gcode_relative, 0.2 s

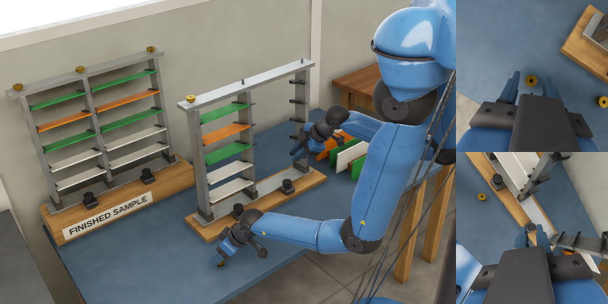R 432 -220 227, 63 -9 -78, 47 -75 47, 20. L 560 139 45, 57 -7 -82, -12 -99 0, 50. Base. Camera 19 1063 1074, 39 -76 -52, -90 -42 -7

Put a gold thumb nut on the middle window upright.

T1 G91 G1 X-12.8 Y-9.7 Z-16.2 A3.6 B1.8 C-0.5 S20.2
